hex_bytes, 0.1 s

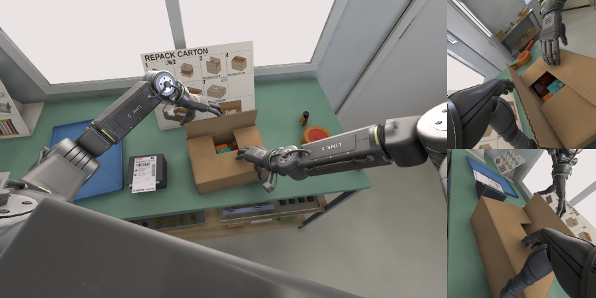R 85 642 318, -7 99 7, -71 -10 69, 81, tips 13 -11 103, 18 89 104, 4 89 105, -11 90 102, -24 88 86. L -75 580 461, 1 100 0, -97 1 -25, 81, tips 13 26 94, 17 -106 94, 4 -106 95, -11 -106 92, -25 -102 74. Base. Head 16 59. Camera 1573, 0 86 52, 100 0 0

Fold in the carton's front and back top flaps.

800800800800800800000800800800800800800800800800800800800800800800889804841800800800000800800800800800800800800800800800800800800800800800800800800
